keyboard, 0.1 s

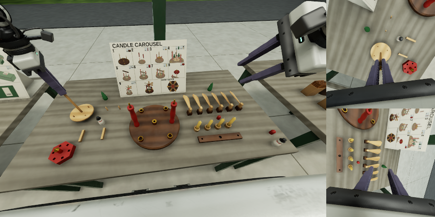R 269 206 319, -11 83 54, -6 -55 83, 50. L -437 319 350, -1 100 0, 60 0 -80, 9. Base. Head -6 52. Camera 499, 0 78 62, 100 0 0

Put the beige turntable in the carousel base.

L> r11 x9
